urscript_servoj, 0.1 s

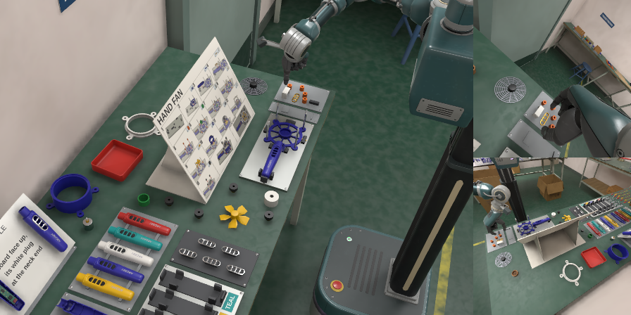R joints 79 41 -101 109 59 -109 153, 476 -191 871, 1 0 -100, 13 -99 0, 26, tips 15 19 124, 15 75 125, 6 44 74, -10 40 66, -22 39 60. Torso joints 708. Base. Camera 197 1239 1963, 20 -67 -72, -94 -34 5
servoj([1.3739, 0.7120, -1.7657, 1.9024, 1.0240, -1.8970, 2.6725])
rq_move(186)
set_thumb([0.015, 0.019, 0.124])
set_index([0.015, 0.075, 0.125])
set_middle([0.006, 0.044, 0.074])
set_ring([-0.010, 0.040, 0.066])
set_little([-0.022, 0.039, 0.060])
set_torso([0.708])
set_base([0.000, 0.000, 0.0000])

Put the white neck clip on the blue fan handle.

servoj([1.3305, 0.7469, -1.7531, 1.8182, 1.0301, -1.8781, 2.7193])
set_middle([0.006, 0.044, 0.075])
set_little([-0.021, 0.039, 0.060])
set_base([0.000, 0.000, -0.0001])
